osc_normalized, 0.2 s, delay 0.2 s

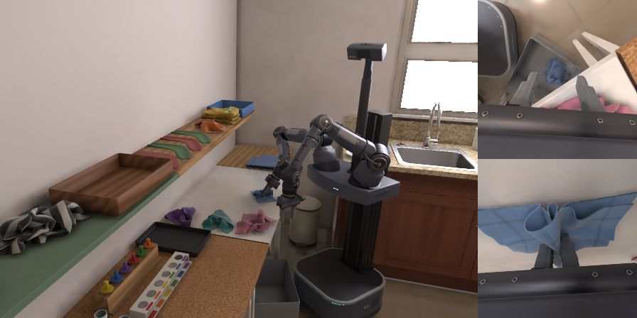R 386 -323 758, 55 -17 -82, 29 96 0, 11. L 537 94 832, 0 -1 -100, 100 0 0, 55. Base. Camera 1540 1276 1670, -49 -81 -33, -86 52 1

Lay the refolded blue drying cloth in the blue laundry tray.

[0.000, 0.000, 0.000, 0.001, 0.000, 0.004, 0.90, 0.000, 0.000, 0.000, 0.000, 0.000, 0.000, -0.01, 0.000, 0.000, 0.000]
